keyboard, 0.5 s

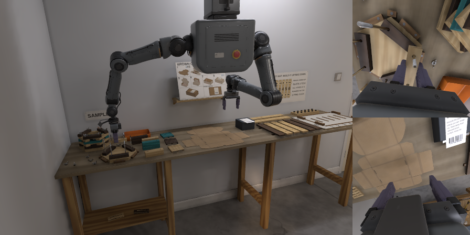R 395 390 1561, 0 100 0, 99 0 15, 94. L -440 538 1370, 1 100 0, -27 0 96, 29. Base. Camera 620, -1 28 96, 100 5 0

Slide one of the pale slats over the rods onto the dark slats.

L> f27 z13
